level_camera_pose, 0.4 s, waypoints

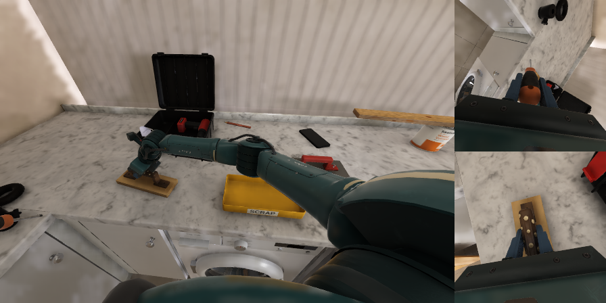R -335 462 438, -57 80 17, 30 1 95, 26. L -424 273 132, -30 77 57, -27 -64 72, 32. Base. Head -28 39. Camera 521, 0 64 77, 100 0 0
R416616359443580517530501595026 L394568283470577557473436572032 B500500500 E500500

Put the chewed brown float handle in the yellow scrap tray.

R418605359443580517529501596000 L394568283470577556472436572000
